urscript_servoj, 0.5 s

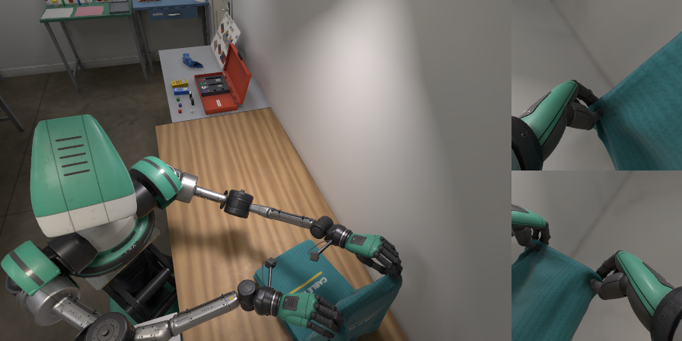R joints 104 -1 -92 57 -13 -43 104, 756 156 349, 87 26 -42, 41 12 91, 1, tips 18 45 122, 15 63 126, 4 59 125, -12 53 121, -28 55 110. L joints 73 29 -21 56 54 -13 -19, 833 350 349, 90 -4 -43, -42 4 -90, 1, tips 16 -45 122, 19 -62 126, 4 -61 126, -13 -55 122, -28 -55 109. Torso joints 204. Base. Camera 687 -132 1100, -36 56 -74, 82 58 4
servoj([1.8099, -0.0213, -1.6129, 0.9979, -0.2327, -0.7517, 1.8071]) # right
rq_move(253) # right
set_thumb([0.018, 0.045, 0.122]) # right
set_index([0.015, 0.063, 0.126]) # right
set_middle([0.004, 0.059, 0.125]) # right
set_ring([-0.012, 0.053, 0.121]) # right
set_little([-0.028, 0.055, 0.110]) # right
servoj([1.2781, 0.5113, -0.3603, 0.9816, 0.9443, -0.2294, -0.3343]) # left
rq_move(251) # left
set_thumb([0.016, -0.045, 0.122]) # left
set_index([0.019, -0.062, 0.126]) # left
set_middle([0.004, -0.061, 0.126]) # left
set_ring([-0.013, -0.055, 0.122]) # left
set_little([-0.028, -0.055, 0.109]) # left
set_torso([0.204])
set_base([0.000, 0.000, 0.0000])

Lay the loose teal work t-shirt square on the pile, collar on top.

servoj([1.7932, -0.0029, -1.6304, 1.1549, -0.1306, -0.8974, 1.7241]) # right
rq_move(255) # right
set_thumb([0.020, 0.073, 0.106]) # right
set_index([0.020, 0.038, 0.116]) # right
set_middle([0.005, 0.050, 0.121]) # right
set_ring([-0.013, 0.054, 0.121]) # right
servoj([1.1278, 0.6336, -0.3284, 1.1713, 1.0086, -0.3230, -0.2913]) # left
rq_move(255) # left
set_thumb([0.020, -0.072, 0.106]) # left
set_index([0.020, -0.039, 0.116]) # left
set_middle([0.004, -0.049, 0.120]) # left
set_ring([-0.013, -0.054, 0.121]) # left
set_base([0.000, 0.000, -0.0003])
